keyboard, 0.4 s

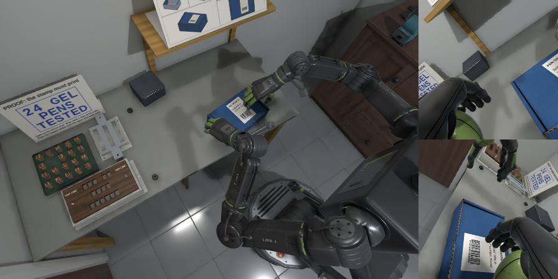R 245 796 515, -3 100 1, -94 -3 -34, 68, tips 15 6 124, 21 88 126, 4 88 126, -12 87 122, -28 90 109. L 88 777 363, -10 99 14, 63 17 -76, 70, tips 15 -4 125, 21 -89 125, 4 -90 125, -13 -90 122, -27 -90 109. Base. Camera 1668, 5 91 40, 100 -6 0

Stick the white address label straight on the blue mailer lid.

R> d72 r20 w53 k1 e23 j2 z2 L> d1 x1
